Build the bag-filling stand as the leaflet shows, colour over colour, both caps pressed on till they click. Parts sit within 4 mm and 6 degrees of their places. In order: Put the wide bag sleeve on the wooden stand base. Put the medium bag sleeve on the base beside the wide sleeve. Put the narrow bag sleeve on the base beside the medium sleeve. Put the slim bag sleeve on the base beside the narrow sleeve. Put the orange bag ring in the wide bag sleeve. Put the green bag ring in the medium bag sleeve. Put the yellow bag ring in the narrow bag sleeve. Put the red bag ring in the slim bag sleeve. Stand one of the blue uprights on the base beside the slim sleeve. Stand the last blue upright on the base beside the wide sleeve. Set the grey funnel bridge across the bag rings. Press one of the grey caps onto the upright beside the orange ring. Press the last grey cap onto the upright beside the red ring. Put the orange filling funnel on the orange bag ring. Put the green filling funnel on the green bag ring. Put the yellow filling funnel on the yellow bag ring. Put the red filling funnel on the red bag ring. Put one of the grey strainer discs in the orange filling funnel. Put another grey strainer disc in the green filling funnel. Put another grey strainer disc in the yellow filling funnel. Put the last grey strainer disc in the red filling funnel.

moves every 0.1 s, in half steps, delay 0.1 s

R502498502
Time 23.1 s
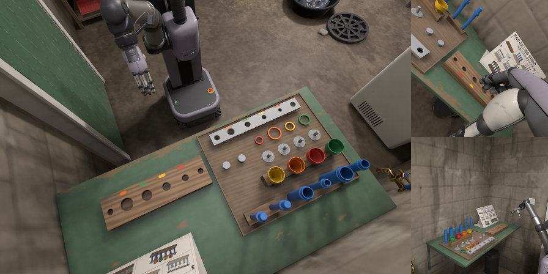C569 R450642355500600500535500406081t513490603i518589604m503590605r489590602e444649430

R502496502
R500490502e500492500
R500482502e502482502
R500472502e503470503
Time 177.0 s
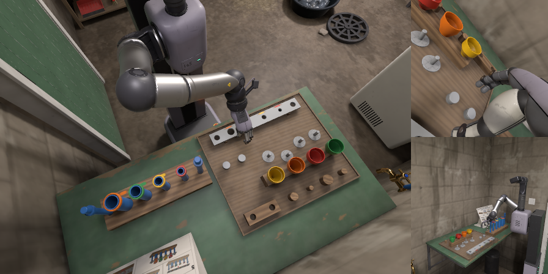C569 R531678325499600500536500407066t512499605i520578605m506578605r492534555e465598315

R577566598
R564560586500494500500
R550554571e576548537
R533548550502496500500
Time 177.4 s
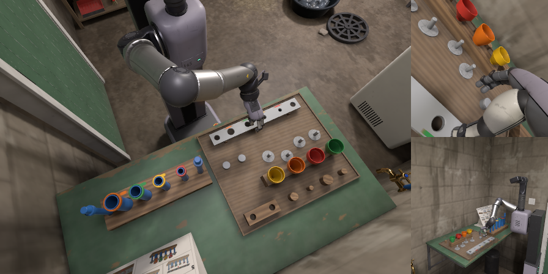C569 R544689340499600499539500408066t512499605i520578605m506578605r492534555e485605322

R521544532
R510530518
hold
hold
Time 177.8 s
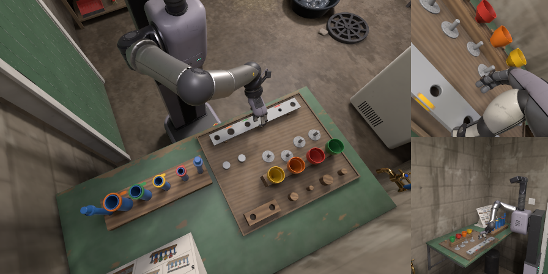C569 R548697347499600500541501409066t512499605i520578605m506578605r492534555e492611326

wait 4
R498500500
hold
hold
hold
R502516500
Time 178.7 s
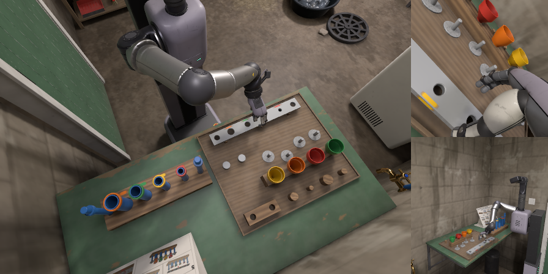C569 R548697347499600500541501409066t512499605i520578605m506578605r492534555e492612326

R504530501498500498500
R504542501
R502544502
R502540500
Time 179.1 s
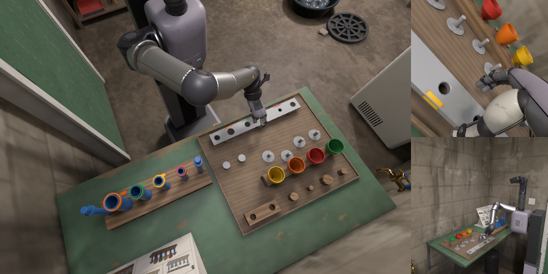C569 R549702347500600500541500409066t512499605i520578605m506578605r492534555e494614327

R500536502
hold
R500512502
hold
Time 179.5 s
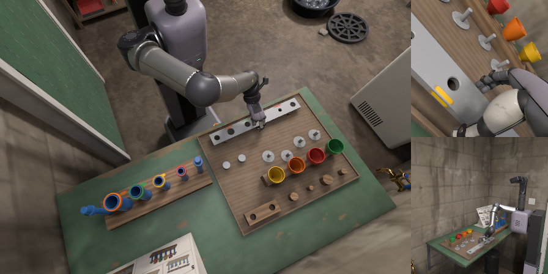C569 R549708347500600499541500409066t512499605i520578605m506578605r492534555e496618328

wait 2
Rt500504500i500496500m499496500
Rt500505500i500495500m499495500
Ri500495500
Rt500504500i500495500m500495500
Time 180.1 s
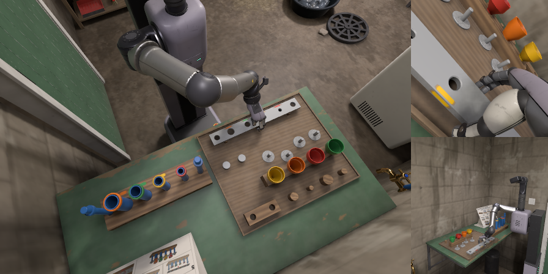C569 R549708347500600499541500409061t512502605i520575605m505575605r492534555e496618328

Rt500504500i500495500m500495500
Rt500504500i500495500m500495500
Rt500504500i500495500m500495500
Rt500504500i500499500m500498500
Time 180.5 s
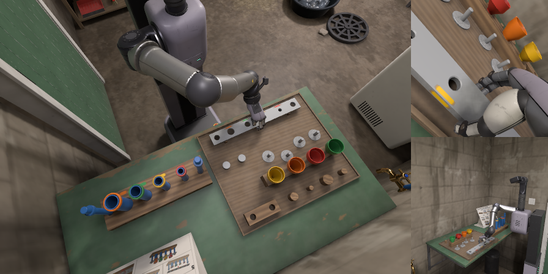C569 R549708347500600499541500409050t513507605i520569605m505569606r492534555e496618328

Rt500506500i500498500m500497499
Rt501517498i499492499m500492498r500500498
Rt502528495i499487498m500487496
Rt502529494i499486498m500486496r500500497
Rt502530493i499484497m500484496
Ri499484498r500500498
Rr500500498
Rr500500498
hold
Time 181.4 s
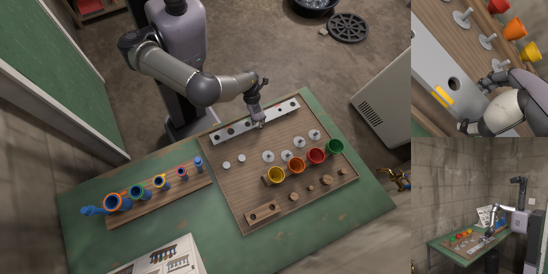C569 R549708347500600499541500409046t513509604i520568605m506568605r492534551e496618328

Rr500500498
hold
Rr500498502
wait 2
Rr500498503
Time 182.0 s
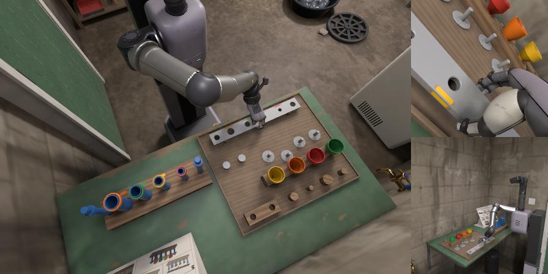C569 R549708347500600499541500409046t513509604i520568605m506568605r492532551e496618328

hold
Rr500498502
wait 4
R498478500
R498456498e483476489
R492426490e467458479
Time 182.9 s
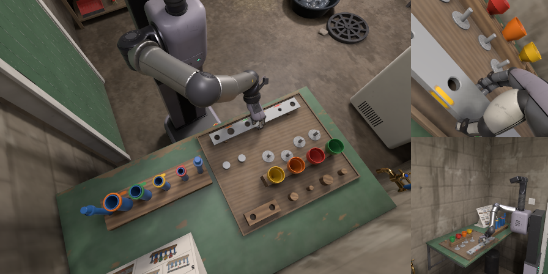C569 R549707347500600499541500409046t513509604i520568605m506568605r492530554e496618328

R484402481
R473384471
R466374465
R460370460e410420471
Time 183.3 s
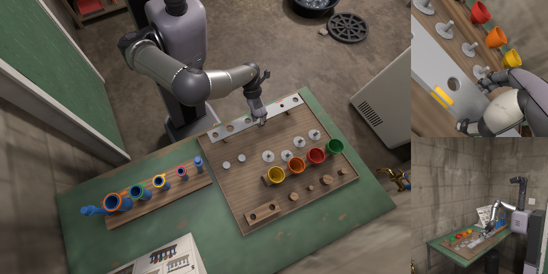C569 R546691344500600499541499409046t513509604i520568605m506568605r492530554e489609324

R460368458e404428474
R458368456
R457370454
R452382449
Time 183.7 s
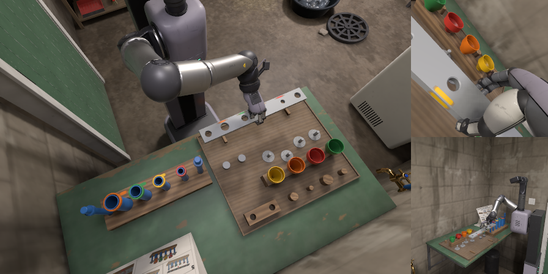C569 R540670336500600499541499409046t512509604i520568605m506568605r492530554e474597320

R444398441e388468484
R428430426e378492475
R415460410500500500500
R405484402
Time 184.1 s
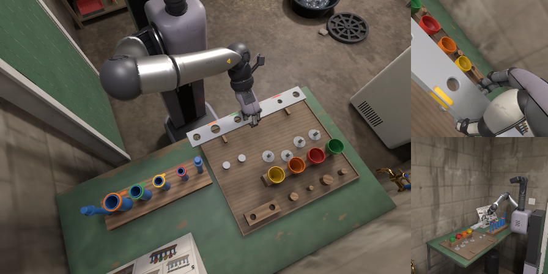C569 R530655326500600499541499409046t512509604i520568605m506568605r492530554e456590317

R401492401
R397494404e359540494
R396494406e361552502
R393496411
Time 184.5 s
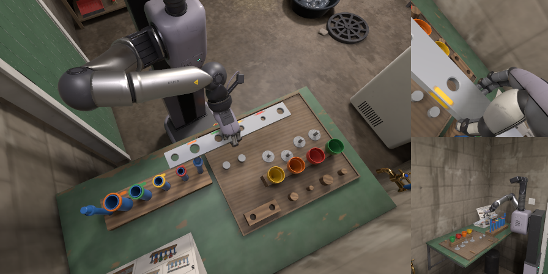C569 R514653309500600500541499409046t512509604i520568605m506568605r492530554e433594314

R389496414
R386496418500500500500
R385494423
R382494428
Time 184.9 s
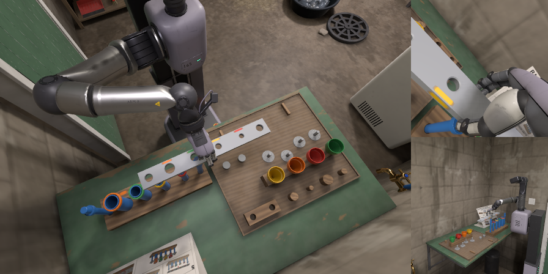C569 R495653294501600500541499409046t512509604i520568605m506568605r492530554e411604317

R378494430
R376496437
R373496444
R370496450
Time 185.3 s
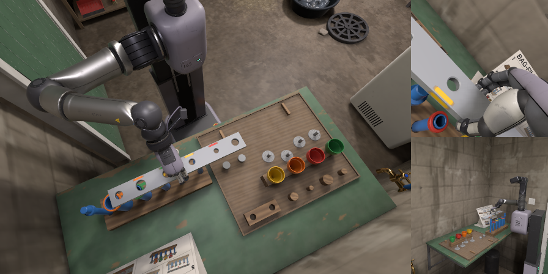C569 R475652282501600500541499409046t512509604i520568605m506568605r492530554e395617326

R372496458
R386500467
R407510477
R438522487
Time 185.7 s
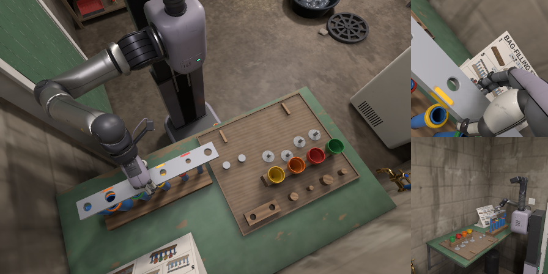C569 R454652275501600500541499409046t512509604i520568605m506568605r492530554e385631335

R462530494
R483526498
hold
hold
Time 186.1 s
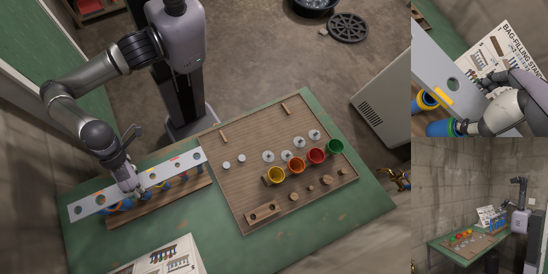C569 R447657274500600500541500409046t512509604i520568605m506568605r492530554e383638340

hold
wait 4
R504496501
hold
hold
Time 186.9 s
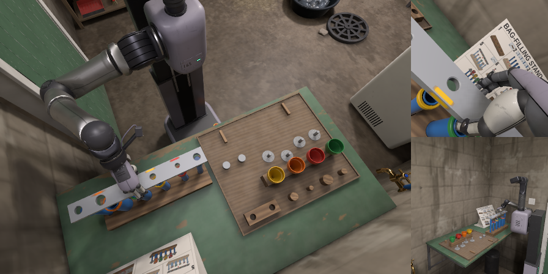C569 R447657274500600500541500409046t512509604i520568605m506568605r492530554e382638340

hold
hold
R500502502502500498500e497496505
R500506502503500495500
R500510502
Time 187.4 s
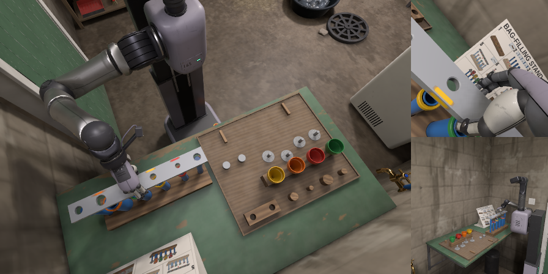C569 R448658274501600500541500409046t512509604i520568605m506568605r492530554e382638340

R502510500501502496500
R502512502
R502512502
R502512502
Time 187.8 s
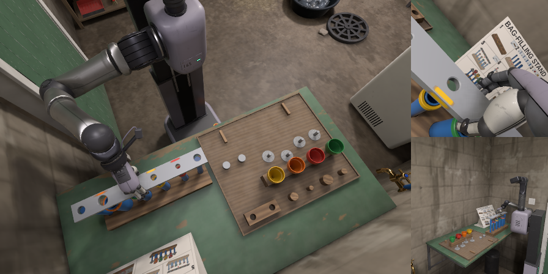C569 R448660274503600501540500408046t512509604i520568605m506568605r492530554e382638341

R502510502
R502512502
R502512502
R500512502
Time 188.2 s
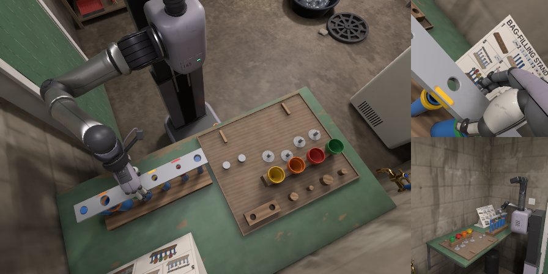C569 R448662274503600501540500408046t512509604i520568605m506568605r492530554e382638342

R500512502
R500512502
R502512502
R502510502
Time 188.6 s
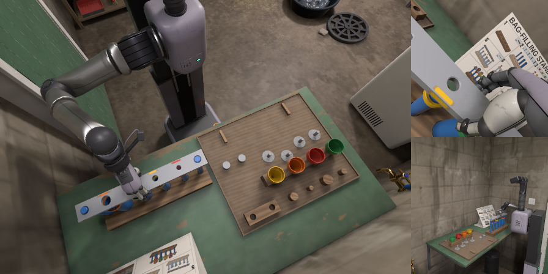C569 R447665274503600501540500408046t512509604i520568605m506568605r492530554e381639342

R502510502
R502512502
R502512502
hold
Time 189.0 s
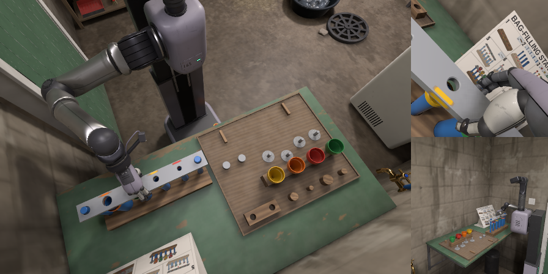C569 R448667274503600501540500408046t512509604i520568605m506568605r492530554e381640343

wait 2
Rt501521497i499489499m500489498r500498502
Rt500508500i500496500m500496500r500499501
Rt500499500i500501500m500501500r500500499
R502502500t500498500i500502500m500502500r500501499
Rt500498500i500504500m500503500r500501499
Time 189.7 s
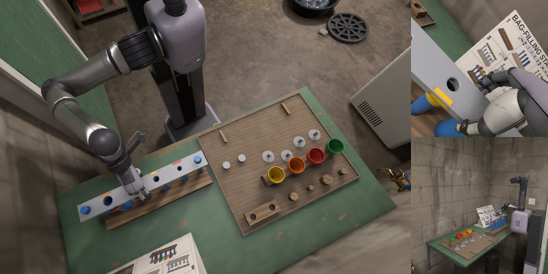C569 R448668274503600501540499408049t512507605i520568606m506569605r492529555e381640343

Rt500497500i500504500m500504500
Rt500489500i500511500m500511500r500502501
R502498502t501487500i500517499m500517500r500503501
Rm500515500r500503501
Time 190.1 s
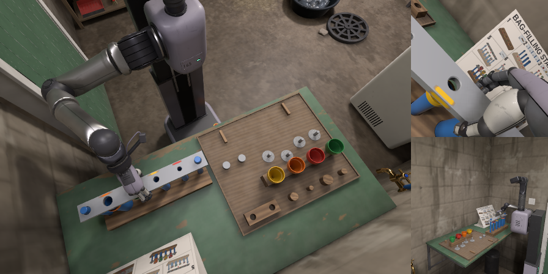C569 R448668274503600501540500408059t512503605i520574606m506574605r492530554e381640343

Rt500492498r500503501
R502496502t500501500i499498500m499498500
R502480502t500506501i499489501m499489500
R505456503t500508501i500494501
